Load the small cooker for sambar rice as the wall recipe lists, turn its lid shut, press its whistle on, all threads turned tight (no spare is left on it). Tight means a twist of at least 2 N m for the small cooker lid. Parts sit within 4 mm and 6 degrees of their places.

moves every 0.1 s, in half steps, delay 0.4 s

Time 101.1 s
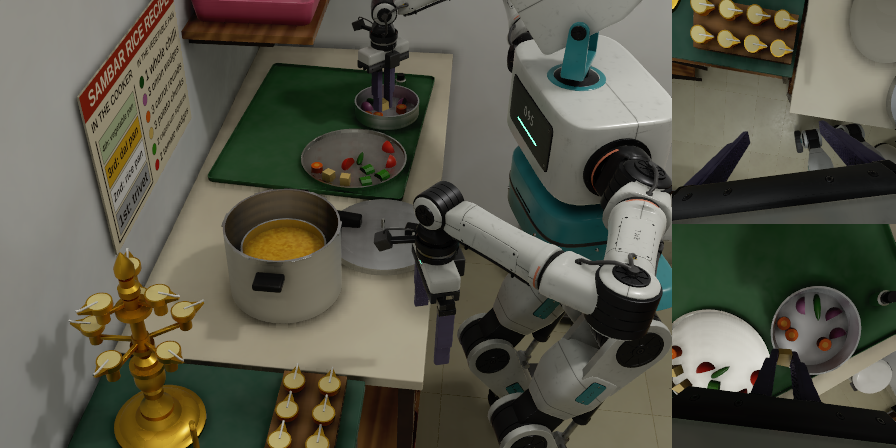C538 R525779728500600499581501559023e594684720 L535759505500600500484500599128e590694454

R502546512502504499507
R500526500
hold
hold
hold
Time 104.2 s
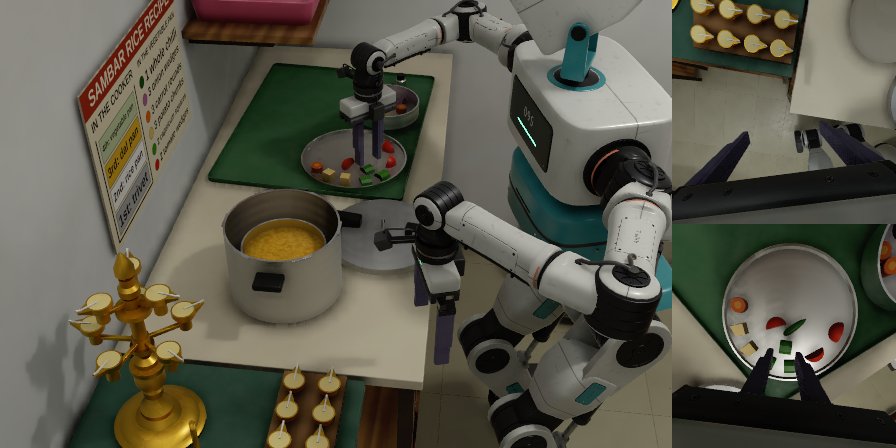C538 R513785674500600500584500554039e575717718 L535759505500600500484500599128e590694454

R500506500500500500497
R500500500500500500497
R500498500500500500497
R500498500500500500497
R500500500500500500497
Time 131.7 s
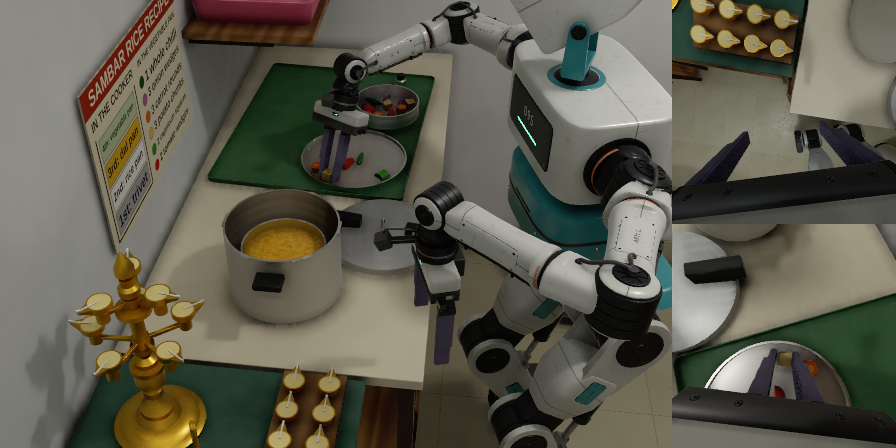C538 R489792668479594473421500562028e571718717 L535759505500600500484500599128e590694454

R501496502500498500497
R505470509500496500500
R512444524500494500500
R529448556500490500497
R540466584500488500500
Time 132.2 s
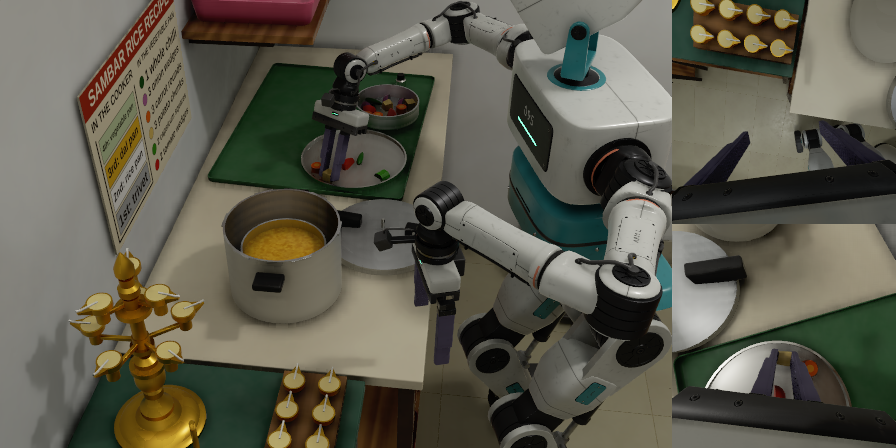C538 R489792668479594473421500562023e571718717 L535759505500600500484500599128e590694454

R545480599500490500500
R545488601500492500500
R545490601500492500500
R545492601500492500500
R548492602501494497500
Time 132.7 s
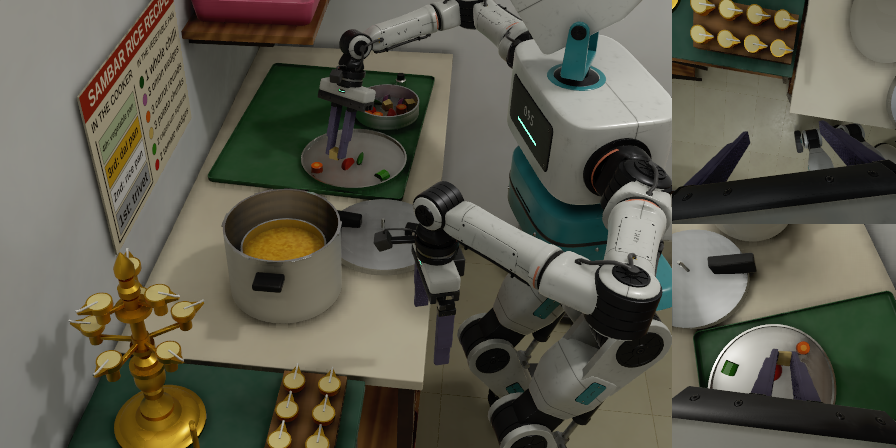C538 R495782679481594472417500556023e579708720 L535759505500600500485500599128e590694454

R548494602501494497500e527480500
R547496600500492500500e521488500
R547500600500492500500e513496500
R550508597502490499500
R548518590502488499500
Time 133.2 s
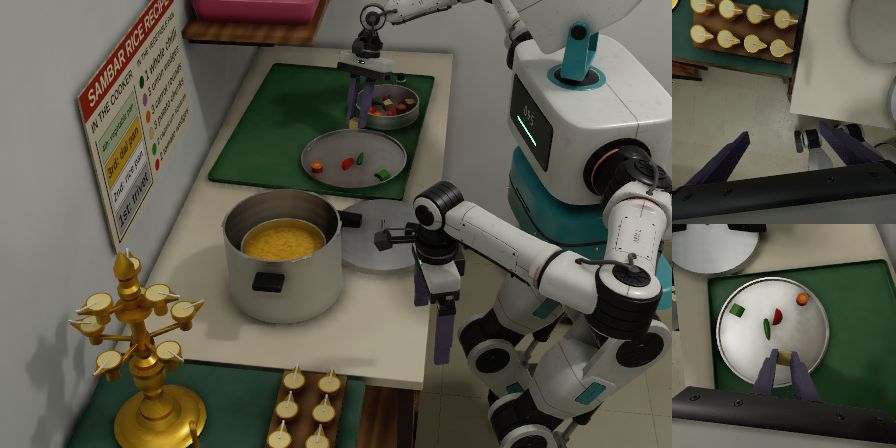C538 R508779708483594470413500550023e591693722 L535759505500600500484500599128e590694454

R535530562502490499500
R520538529502492499507
R507528510
hold
R500500500
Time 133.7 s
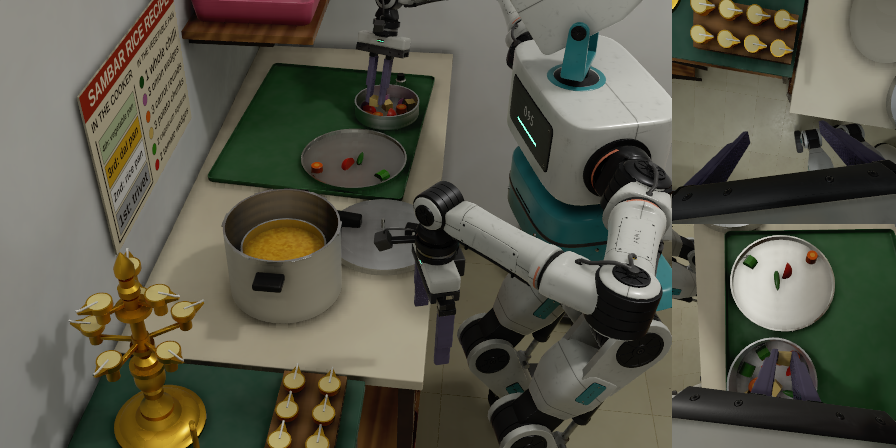C538 R521780735485594469409500542023e594693722 L535759505500600500484500599128e590694454

R499500498500500500500
R500500500
hold
hold
R501484496504522494497
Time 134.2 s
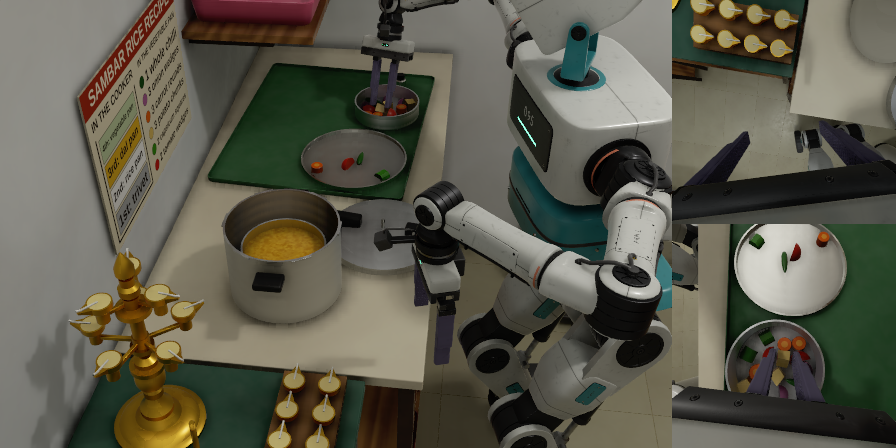C538 R524785739486594469408500539030e592695722 L535759505500600500484500599128e590694454

R501470489506544487500
R503472476508554485500
R505484463510560484497
R506490454510564484500
R507490449510566484500
R508492453509566482500
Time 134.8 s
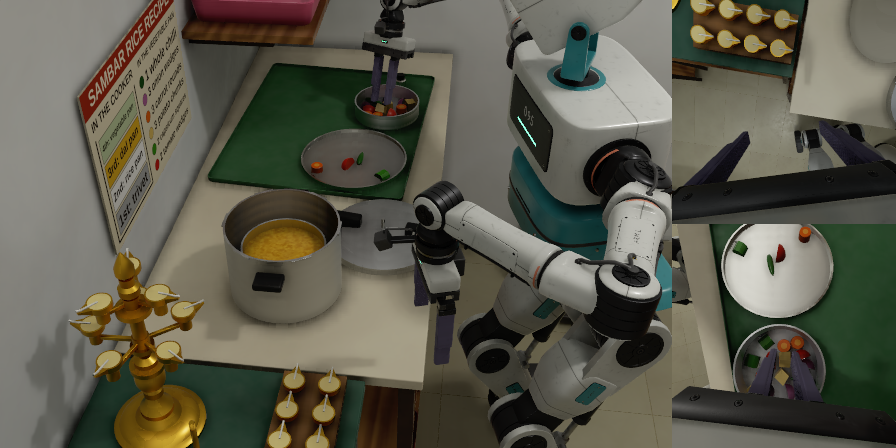C538 R524781737486596475419503558027e595691722 L535759505500600500484500599128e590694454

R508494460509566482500
R508500472510564484500e481484493
R507504483510560484500e480496498
R506504492505542490500
R503502497501518496500
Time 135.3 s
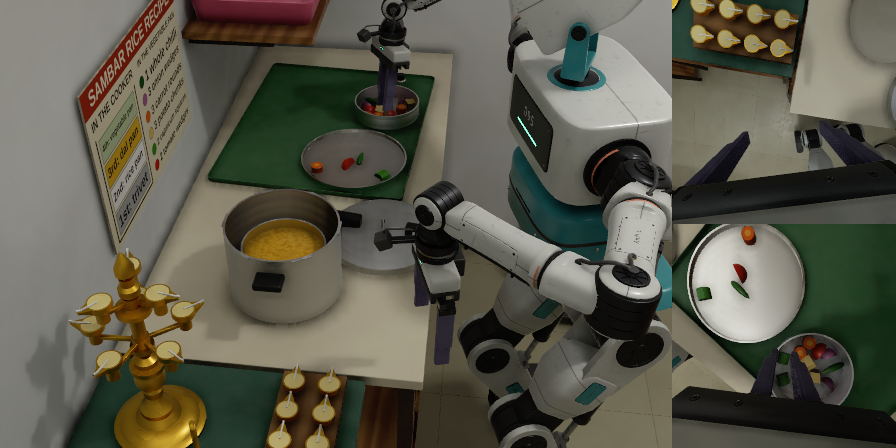C538 R526779725492599493468504595024e598678718 L535759505500600500484500599128e590694454

R500500500500506500500
hold
hold
R500520500
R500538500
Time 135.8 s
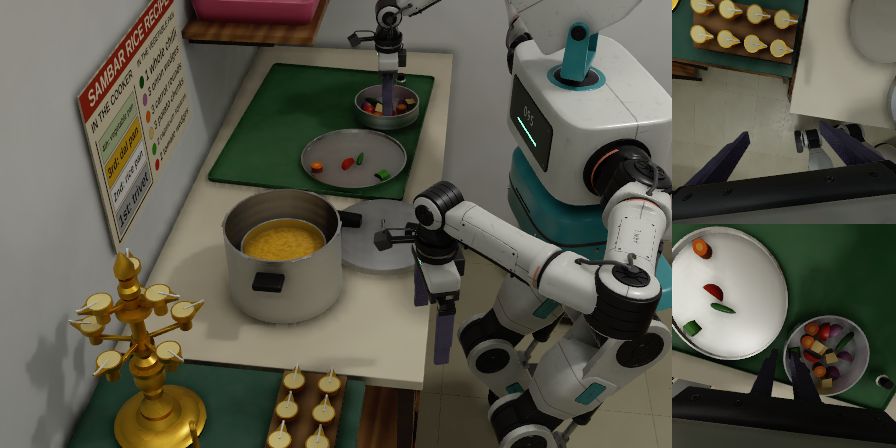C538 R527779721500600500505500600024e593676717 L535759505500600500485500599128e590694454

R500540500
R500530500
R500516500
hold
hold
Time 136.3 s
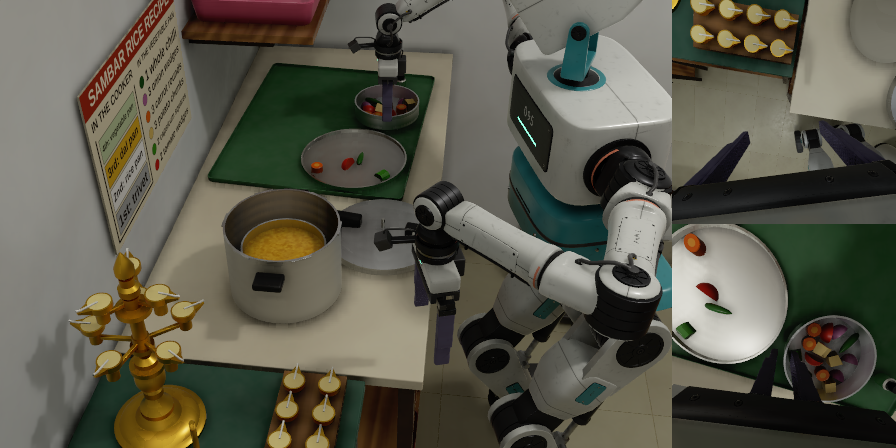C538 R527785721500600500505500600024e592678718 L535759505500600500484500599128e590694454

R500498500500500500476
hold
hold
hold
hold
hold
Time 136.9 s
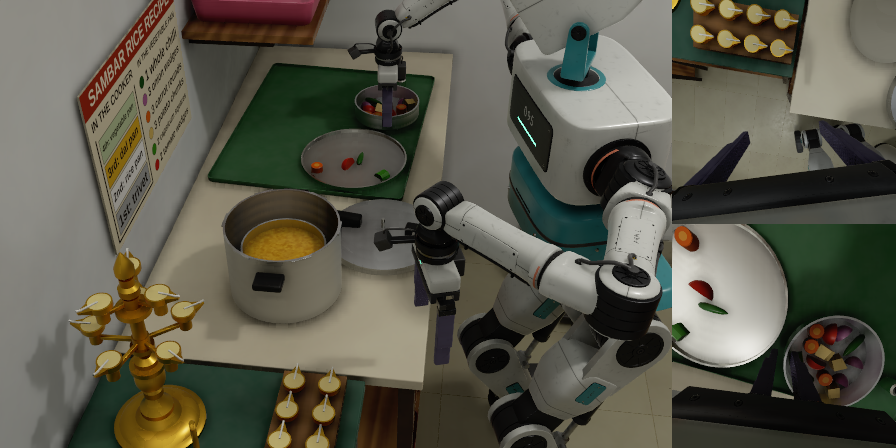C538 R527787721500600500506500600024e591680719 L535759505500600500484500599128e590694454

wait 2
R493472490500496500500
R481446475500492500500
R472446446502488499500
R467462416502482499500
R467476404500478500500
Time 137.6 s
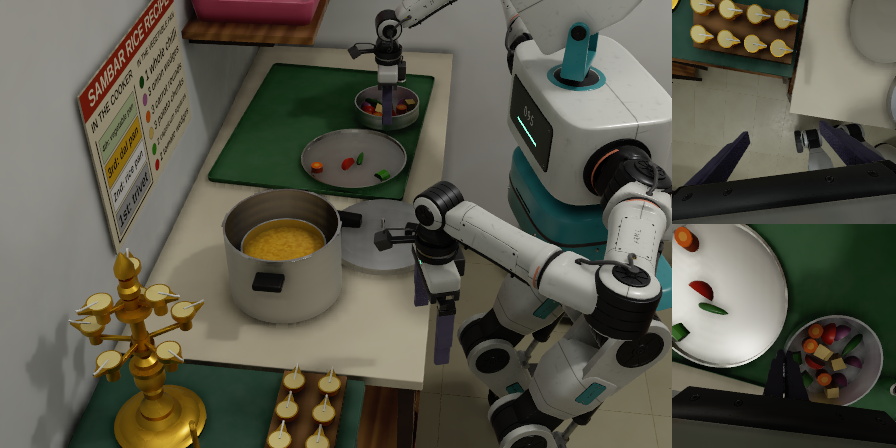C538 R527787721500600500505500600003e591680719 L535759505500600500484500599128e590694454

R471482404500478500500
R480484418500482500500
R483486434501486502500
R485486440499488503500e480590509
R488486443498488501500e473646502
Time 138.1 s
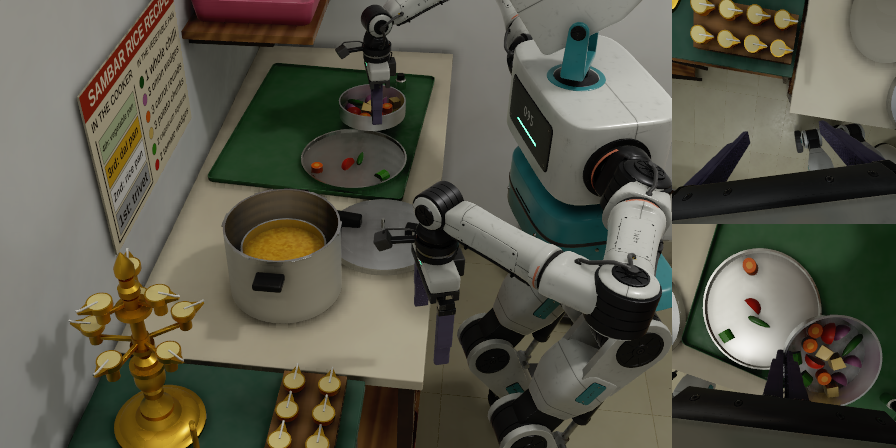C538 R519776701501600500490500599003e588682719 L535759505500600500484500599128e590694454

R487486447500488500500
R488484449502490499500
R487482445502488499500
R484478430501484502500e438544463
R480470412501482502500e426520461
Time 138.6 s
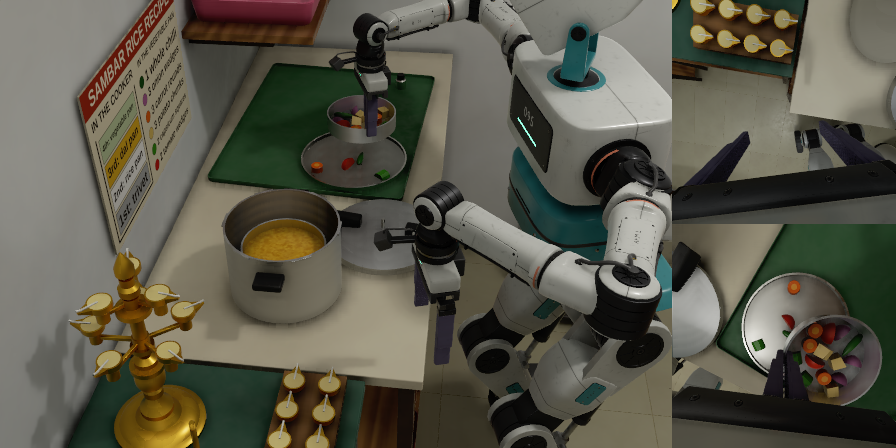C538 R515773683500600499477501597003e581706721 L535759505500600500485500599128e590694454

R477464404501482502500e416504454
R477462402500482500500e415490452
R476460405500482500500e418480449
R474456406501484502500e421470444
R474456406501484502500e427462442
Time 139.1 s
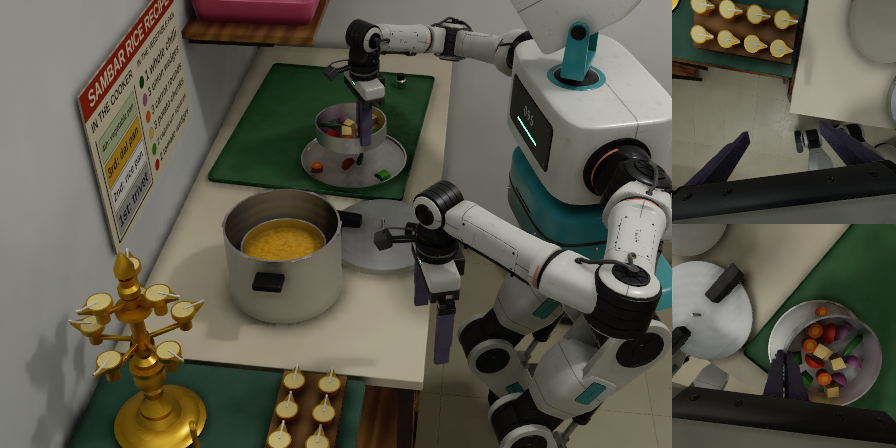C538 R511766664500600500463500593003e565726711 L535759505500600500484500599128e590694454

R476456405499486503500e434460439
R474458406499488503500e439452436
R474458406501488502500e446440436
R472460406501490502500e454434435
R472462406499492503500e461428431 Le500500500
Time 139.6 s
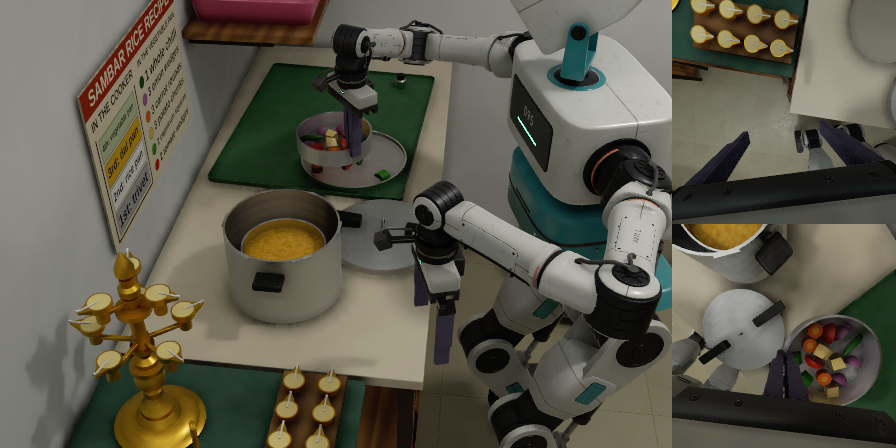C538 R504756637501600500449500586003e542721696 L535759505500600500484500599128e590694454

R471464404499494503500e467426424
R471466404e477422421
R471472402e482426413
R469476403501500504500e488446405
R468484401
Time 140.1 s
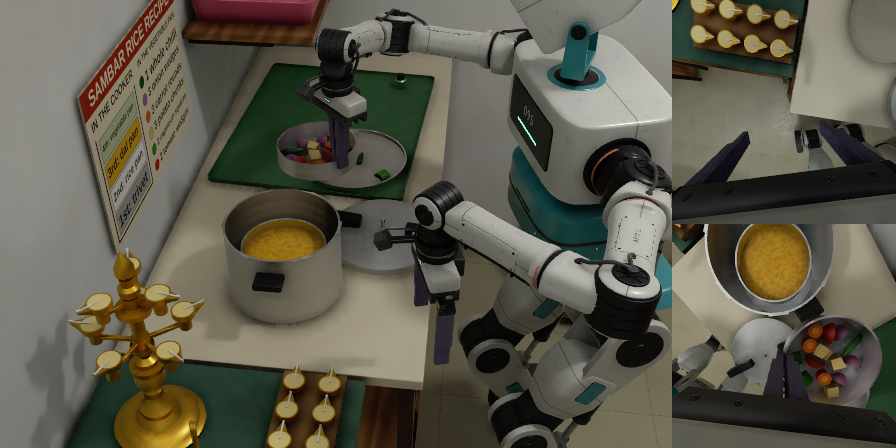C538 R496745611501600500441501581003e528704677 L535759505500600500484500599128e590694454

R467492399
R469500403
R472508408
R475516416
R476520426
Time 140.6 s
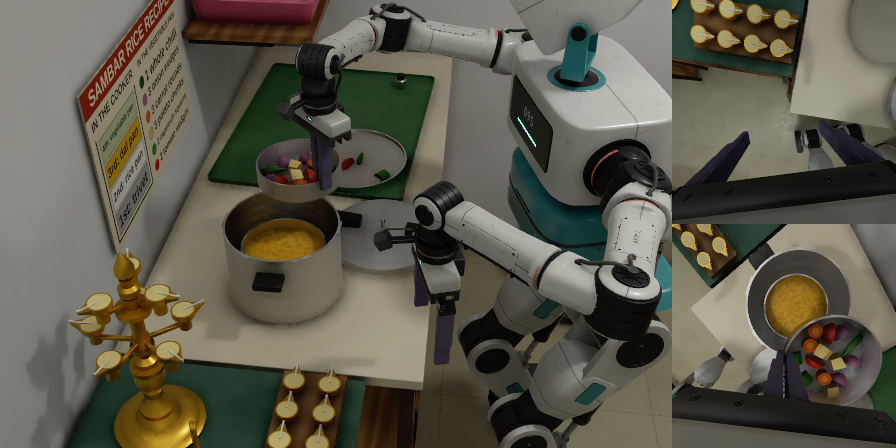C538 R488740583501600500441501580003e523688651 L535759505500600500484500599128e590694454

R484516451
R493508479
R497502497
R500500500
hold
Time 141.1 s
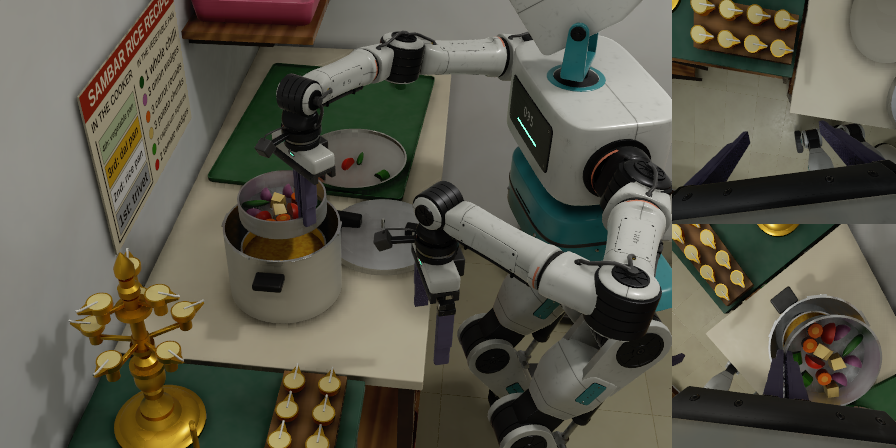C538 R481743560501600500440501580003e527689619 L535759505500600500484500599128e590694454

hold
hold
R501522504503500501500
R501546504505500503500
R499560504
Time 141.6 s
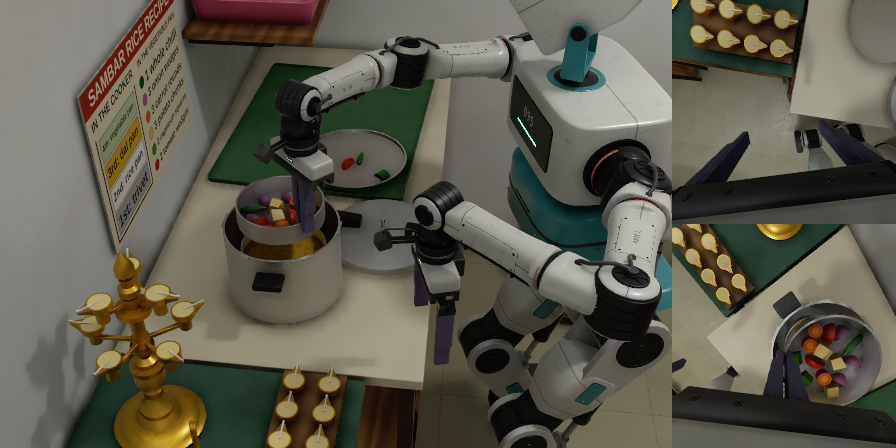C538 R481743558500600500440501580003e529689615 L535759505500600500484500599128e590694454

R501560502
R501548502
R500532500
R500520500
R500514500500500500510
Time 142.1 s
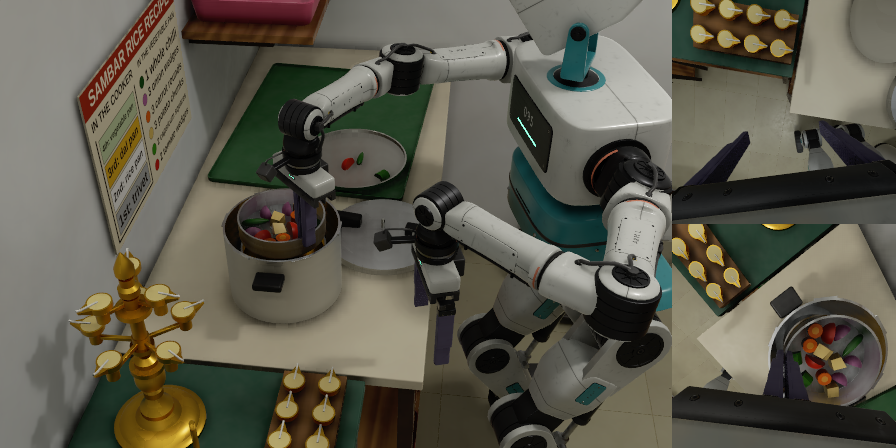C538 R481754559500600501440499580003e527694617 L535759505500600500484500599128e590694454

hold
R500502500
hold
hold
hold
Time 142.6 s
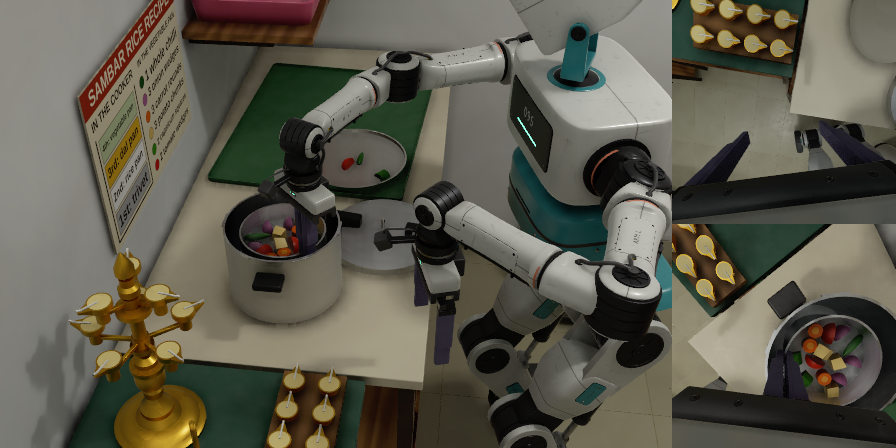C538 R481762559500600501441499580003e526699618 L535759505500600500484500599128e590694454

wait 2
R497466505
R498434513500500500540
R510432543498500501540
R526450576500500500540
R540478598500500500540
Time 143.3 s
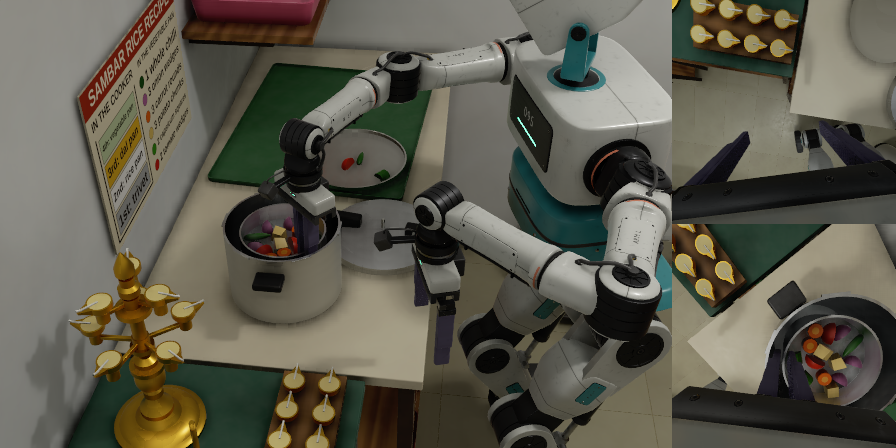C538 R481762559500600501441499580013e526699618 L535759505500600500484500599128e590694454

R555502604499500498537
R561520604
R562528602
R564534599
R560538594
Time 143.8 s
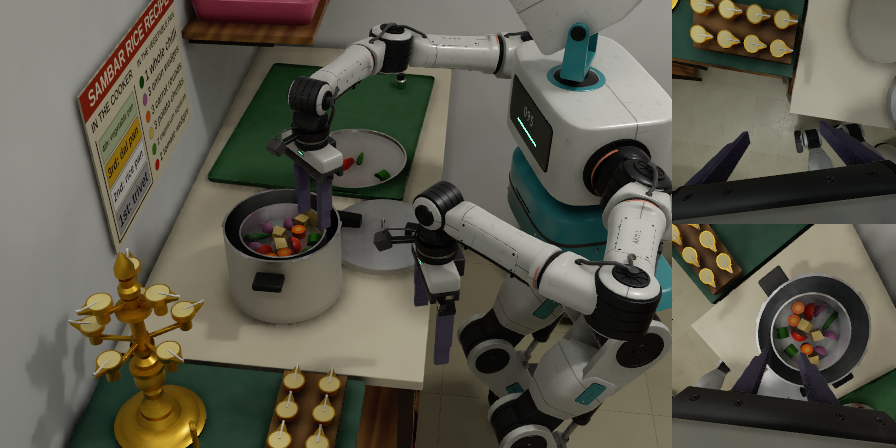C538 R485748574498600501440499580061e522692639 L535759505500600500485500599128e590694454

R546534571
R530526547
R516514524
hold
hold
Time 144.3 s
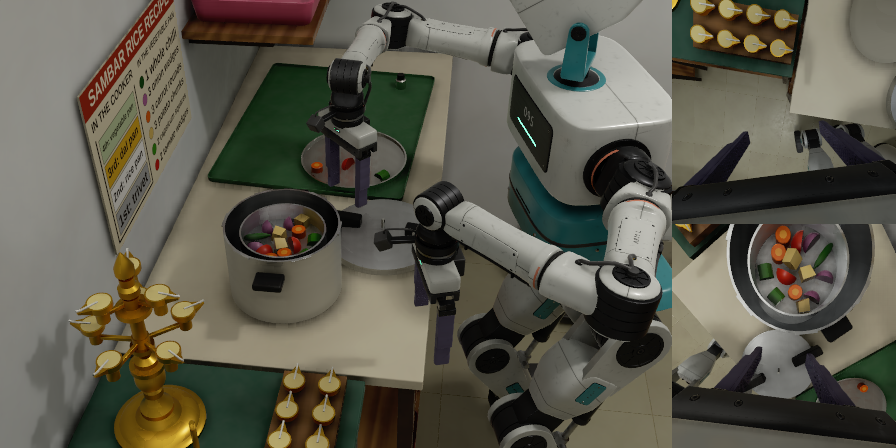C538 R502755601499600500440499580080e526697672 L535759505500600500484500599128e590694454

hold
R500502500 B500500497
B500500485
B500500469
R499500503 L499500503 B500500454
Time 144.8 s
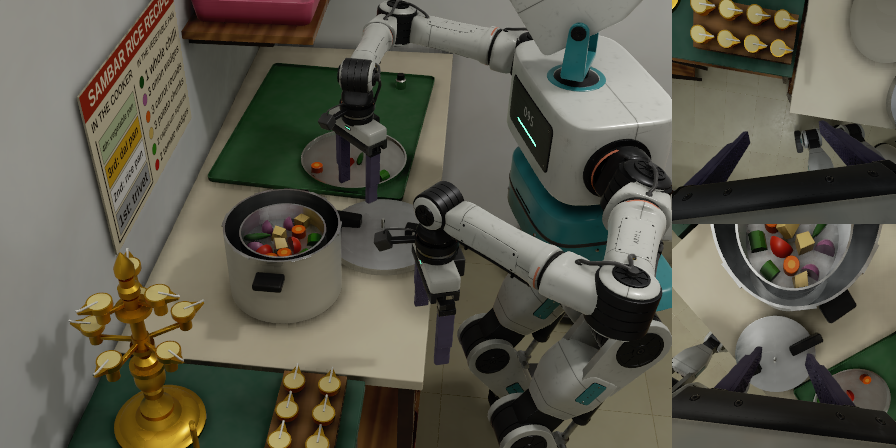C538 R506759608500600500440499580080e529699679 L535759505500600500484500599128e590694454

B500500443
R501500502 L499500503 B500500437
B500500435
B500500438
B500500445
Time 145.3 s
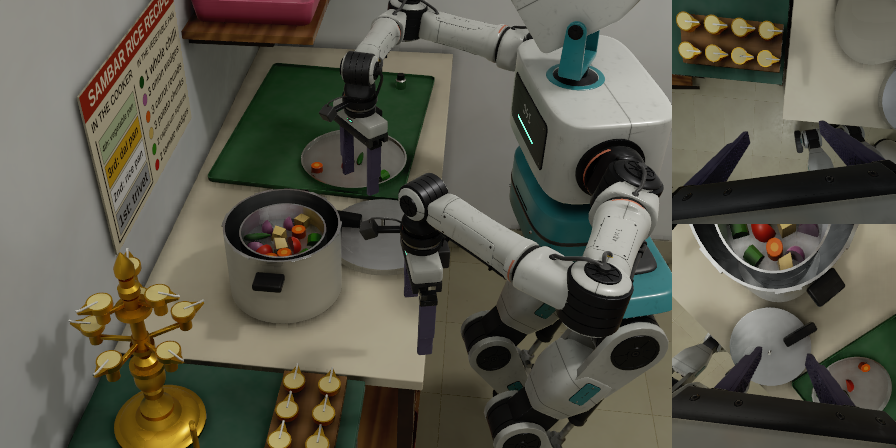C538 R508759618500600501448499585080e537699686 L528759512500600500493500600128e579694457

B500500457
B500500473
L501500497 B500500489
R499500496 L501500496
hold
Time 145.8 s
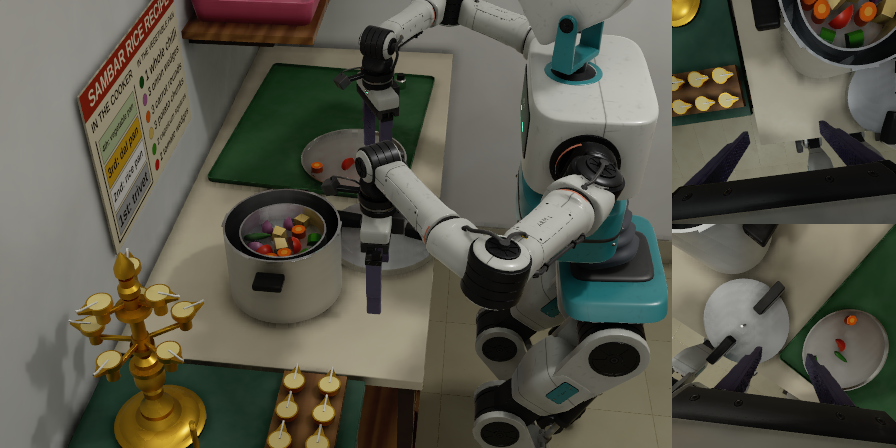C538 R518759644500600500469500595080e563699703 L512759537500600500517500599128e549694471

R500500500
hold
hold
hold
R501502496487522487500 L518512543500502500460
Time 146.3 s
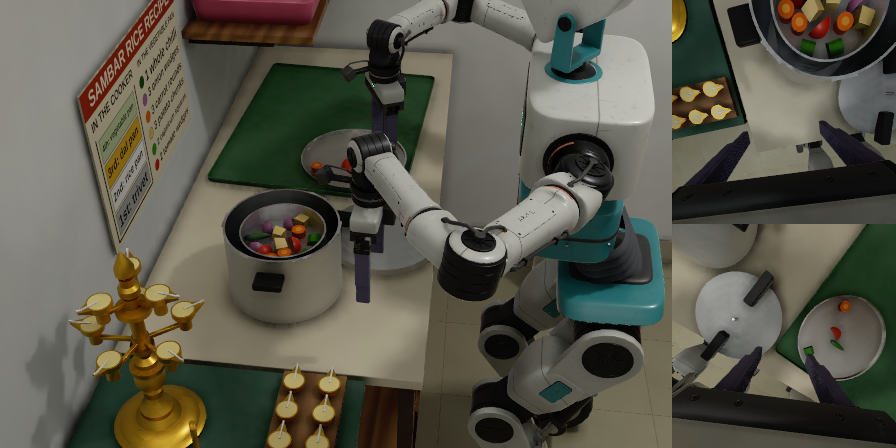C538 R521759648500600501474499597080e568699706 L510759542500600500522500598128e543694474

R503502489477544474500 L536524585500504500460
R503502489471550469500 L540528603500504500460
R501502485471548469500 L539528601500502500460e442492575
R503502482471550469500 L540526598503502501460e447494584
R500502481473550469500 L540526598503504501474e452500591
R498502480473550469500 L539528601e455504596
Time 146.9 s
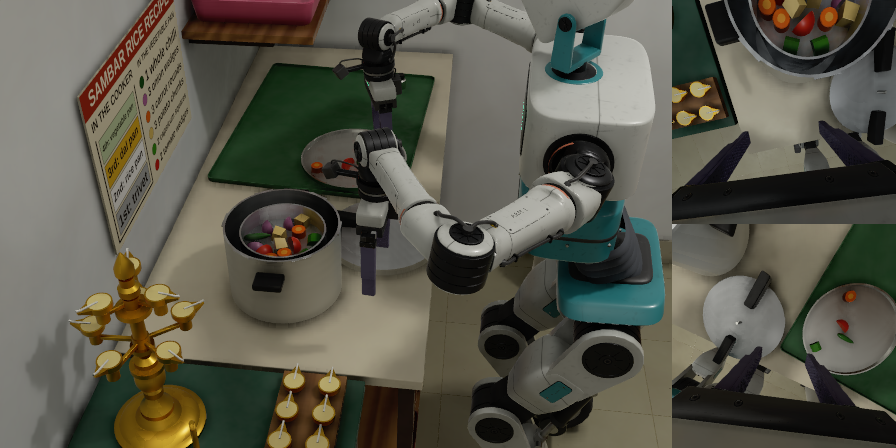C538 R522759647509599491491510599080e568701706 L514761551500600500523500597116e538694480

R493502477471550469500 L537528602502502499500e462506603
R486504475471550469500 L539526601502504499500
R474504473472548471500 L538528597
R456504468474548471500 L536534593503504501500
R436504466473550469500 L533536584503506501500
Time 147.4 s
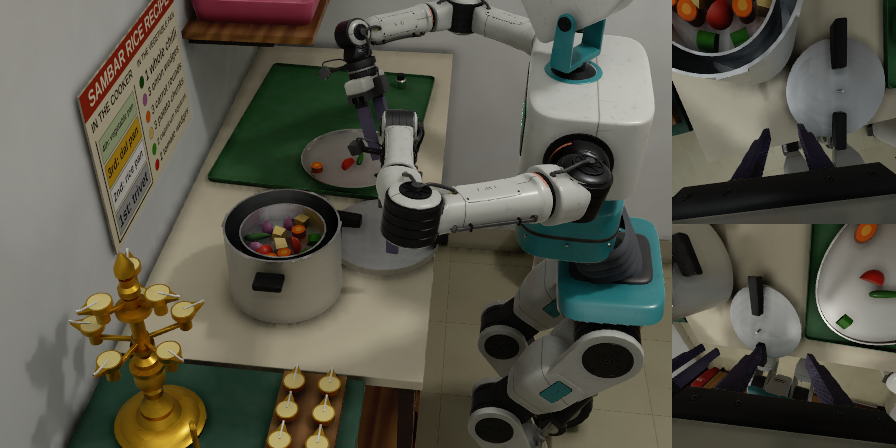C538 R522760642525586456543530585080e570708708 L525769579499600500526501597050e523693505

R416502460471550469500 L520524550
R400498457472550471500 L508512518
R390496453474550471500
R386494453474548471500
R395494456475544474500
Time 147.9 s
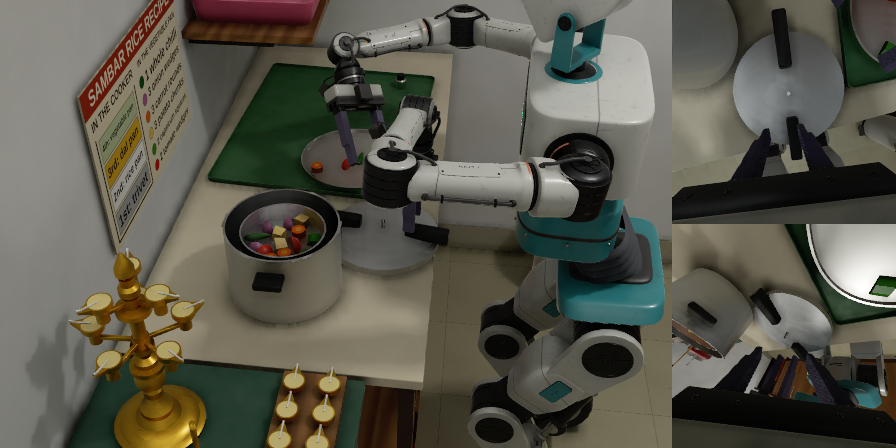C538 R512761634519563425585528545080e571717707 L535778605499600500529500596050e518698534

R410496462481538479500
R444496476489526487500
R477498488
R493498498498504501500
hold
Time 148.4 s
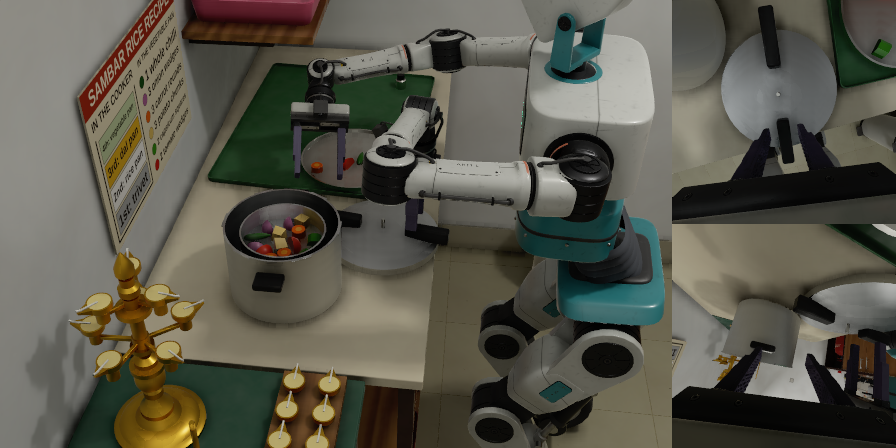C538 R483760622495538408600506497080e560725693 L536780608499600501530500595050e518699536

R500500500
hold
hold
R494508481
R490514461 L502504499
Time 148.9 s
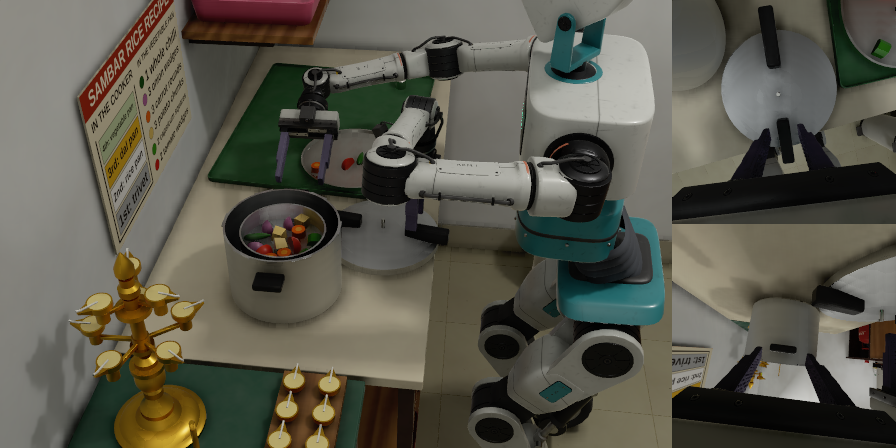C538 R475759619486534407599499485080e558726689 L536779608499600501530500595050e518699536

R490518451 L502522499
R492516454 L500538500
R494514462 L498540501
R495512470 L500532500
R497508484 L500518500
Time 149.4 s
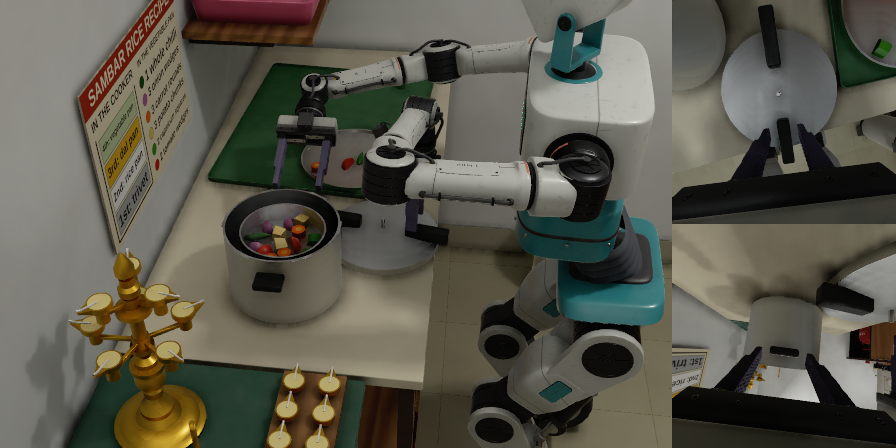C538 R473761613486534407599499485080e557727686 L536780608499600501530499595050e518699536

hold
hold
R501500502500500500460 L500500500500500500460
R500500500500500500460 L500500500500500500460
R500500500500500500460 L500500500500500500460
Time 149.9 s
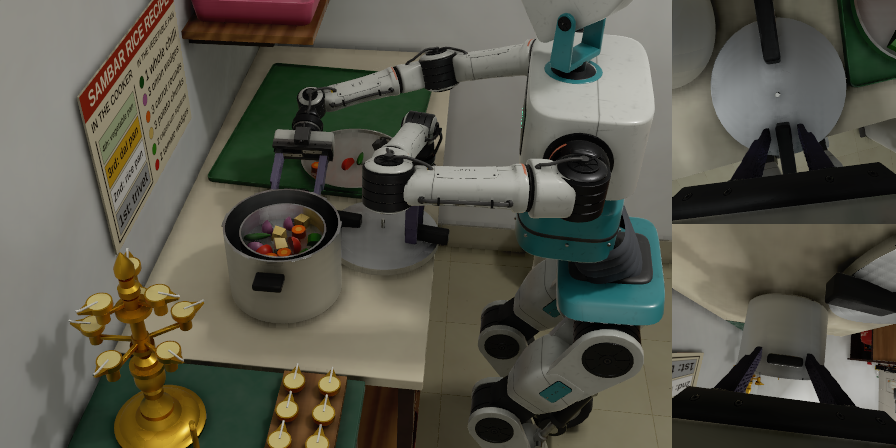C538 R472764605486534407599500485080e554729681 L536788608499600501530500595050e517704537

hold
R500500500500500500460 L500498500500500500467
R500498500500500500460
R500498500500500500490
R500498500500500500490
R500498500500500500490
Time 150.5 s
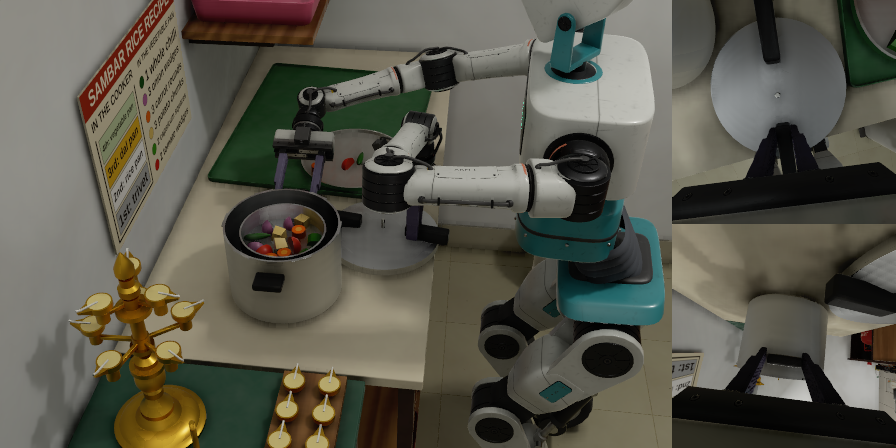C538 R472764605486534407599500485056e555729681 L536788608499600501530500595026e517704537

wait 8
L503464501500498500500
L504430501500490500500
R500496500 L510408505501472502500e504442501
L522396510501456502500
L526394515501448502500
L525400517501444502500
L517410520501444502500
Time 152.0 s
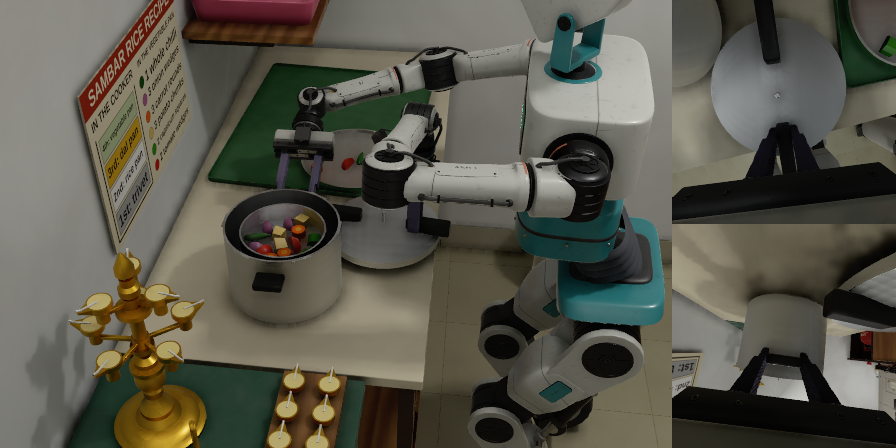C538 R472764605486534407599500485056e555729681 L537781608500600500526500596026e517700536

L506416519501444502500
L482424508501444502500
L458430495501444502500
L433440482501444502500
L416450473499444503500
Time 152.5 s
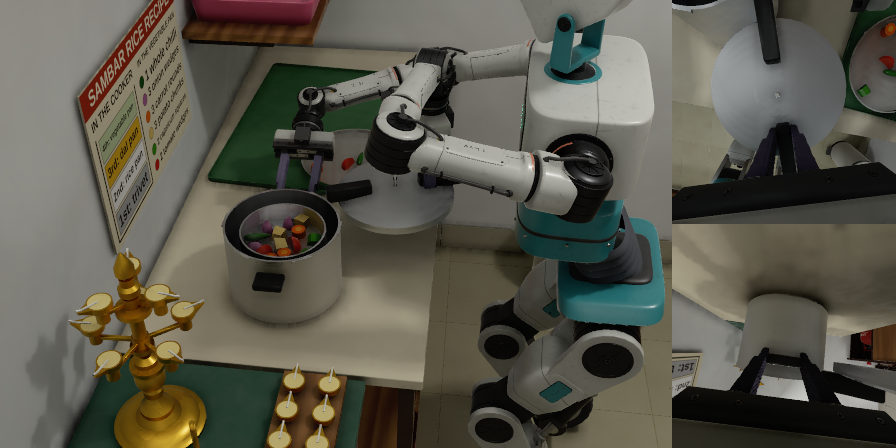C538 R472764605486534407599500485056e555729681 L543754612500600500476500597026e520684540

L407462467499444503500e505480465
L405474466499444504500e505486469
L407486465499444504500e503494476
L410494468499444503500e501498485
L413500471496444501500
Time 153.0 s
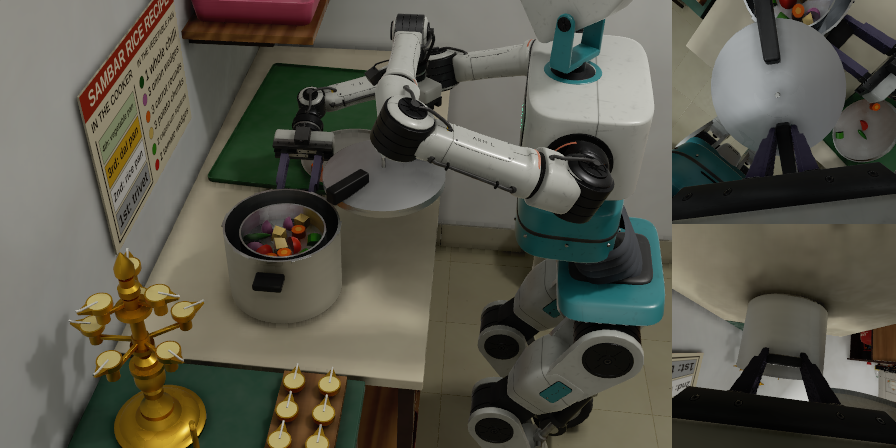C538 R472764605486534407599500485056e555729681 L529737609501600500428501570026e523676534

L416508475496444501500
L422516479499444503500
L426520480499444503500
L429524483496446501500
L435526487496448501500
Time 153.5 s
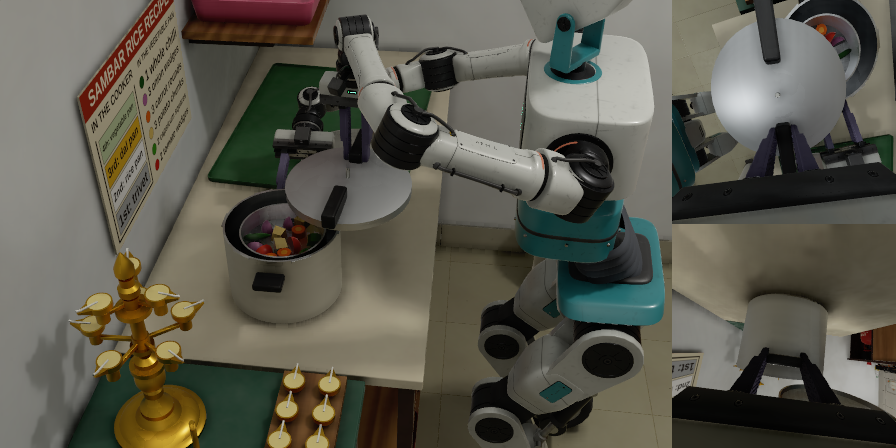C538 R472764605486534407599500485056e555729681 L503734600501600501402501521026e523675528

L460518492499466503500
L484506495498486501500
hold
hold
hold
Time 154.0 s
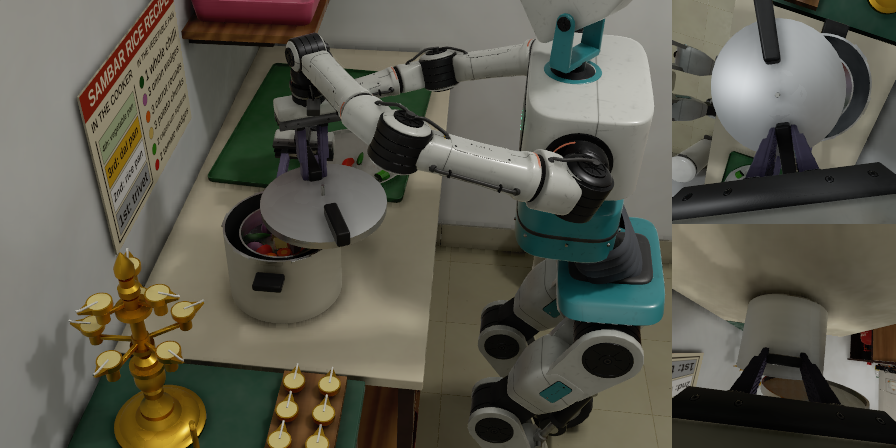C538 R472764605486534407599500485056e555729681 L482741595501600501405501468026e521680531

hold
L502496499496500499500
L497496499
L475498493
L450500487
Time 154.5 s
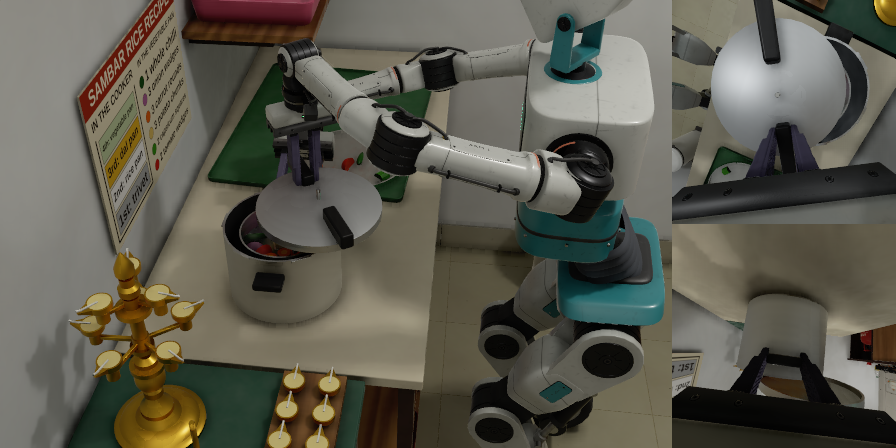C538 R472764605486534407599500485056e555729681 L480742595500600501408500462026e521680531

L439502486
L437502489
L448504489
L463510491
L481514493
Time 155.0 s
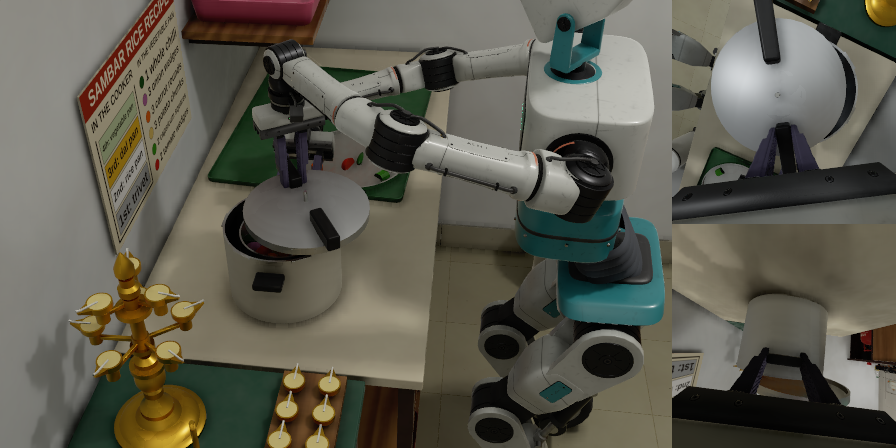C538 R472764605486534407599500485056e555729681 L472743593501600500407501462026e521682535

L497518497
L502518499
L504516499
L504508499
hold
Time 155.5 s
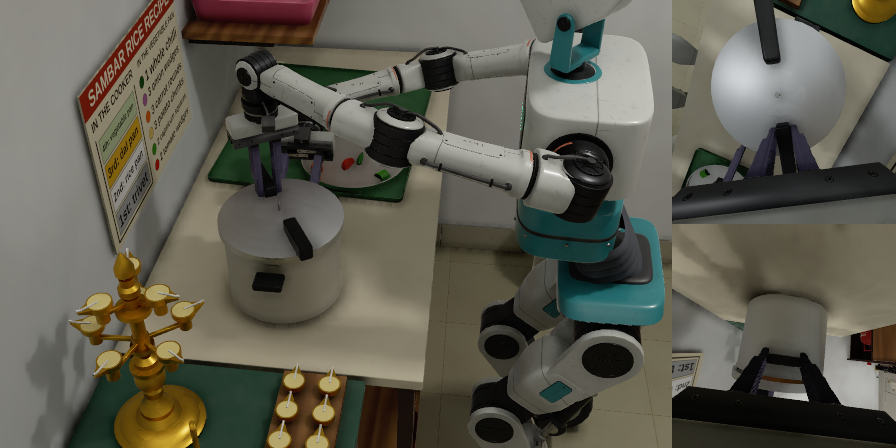C538 R472764605486534407599500485056e555729681 L461747591500600500408500462026e521687545

R500498500500500500500
hold
L503496497500502500500
L510496499500512500500
L517496501500524500500
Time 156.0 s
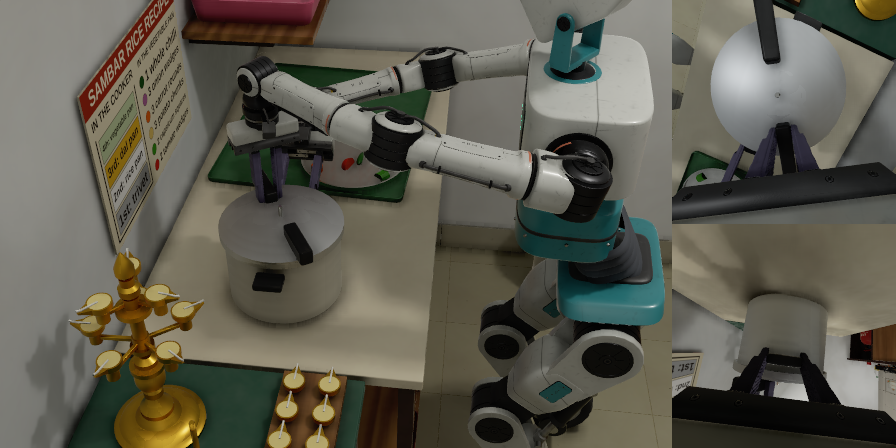C538 R472764605486534407599500485056e555729681 L461750592500600499407500462026e520689545

L520496502500530500500
L521496501500530500500
L521496500500532500500
L523496499499532498500
L523496499499534498500
L524496496499536498500
